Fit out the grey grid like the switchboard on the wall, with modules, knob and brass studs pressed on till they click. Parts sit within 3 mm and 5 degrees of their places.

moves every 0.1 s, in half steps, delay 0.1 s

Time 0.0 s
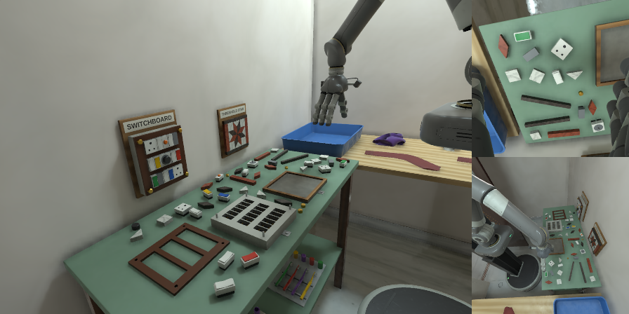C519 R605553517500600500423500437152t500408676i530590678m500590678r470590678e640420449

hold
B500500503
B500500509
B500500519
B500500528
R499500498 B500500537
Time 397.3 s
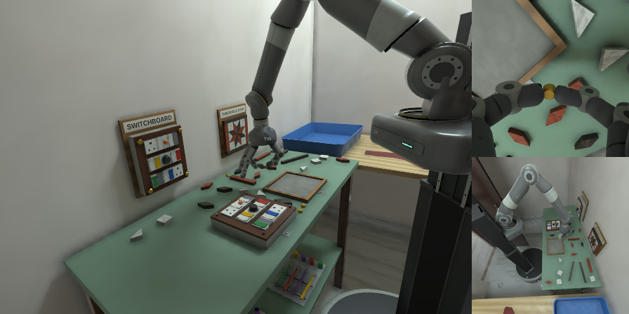C519 R521594479505600500400505492010t500481657i530596676m500514659r470601674e553443434

R436502402499518498500
R442506413499516498500
R450512425499514498500
R465522446500510500500
R478530469500506500500
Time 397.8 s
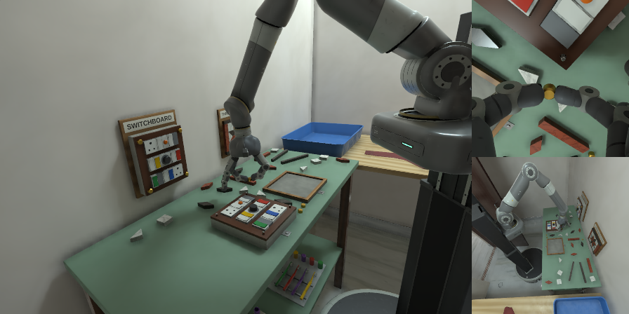C519 R505596455507600499401507508010t500481657i530595677m500514659r470601674e545447419

R491530487
R498522496
R500510500
hold
hold
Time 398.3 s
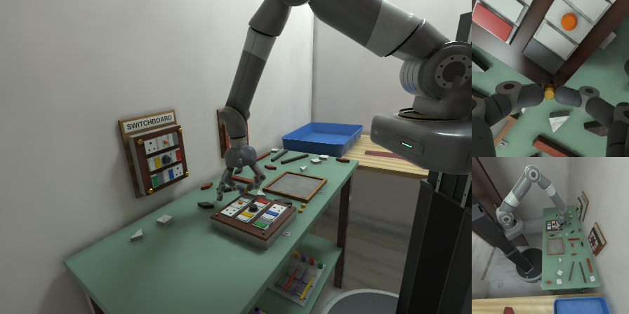C519 R503601452507600499401507510010t500481657i530594677m500514659r470601674e542451419

hold
R501500497
R501502493498500501500
hold
hold
hold
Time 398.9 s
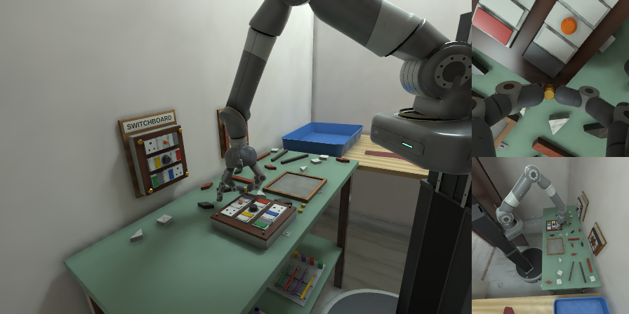C519 R503602451507600498401507510010t500481657i530594677m500514659r470601674e542450419

R500502500
R500506500503500501500
R500512500
R500516500
R501514502
R501510502
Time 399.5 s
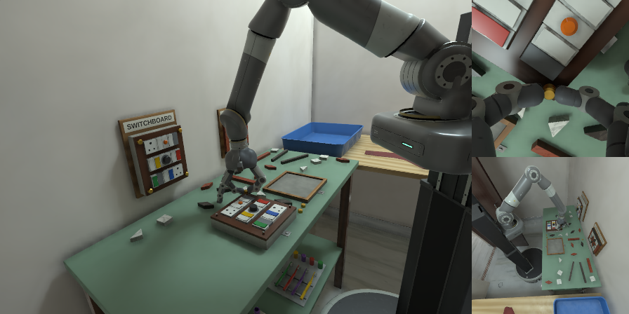C519 R503604451506600499401506510010t500481656i530594677m500514659r470601674e541452419

R501510502
hold
hold
hold
R500504500t500504499m500493497
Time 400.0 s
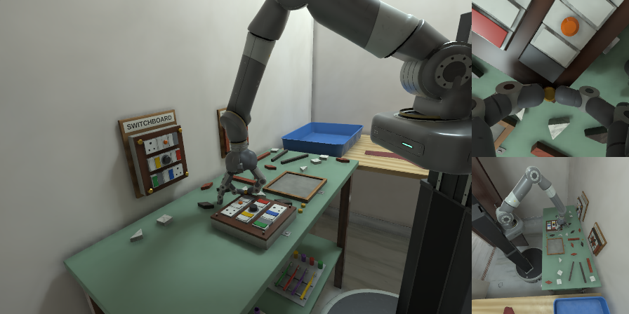C519 R503605451506600499401506510010t500481656i530594677m500514659r470601674e541453420

Rt500501499m500497499
R499504498t500499500m500501500
Rt500498500m500502500
Rt500497500m500503500
Rt500496500m500505501
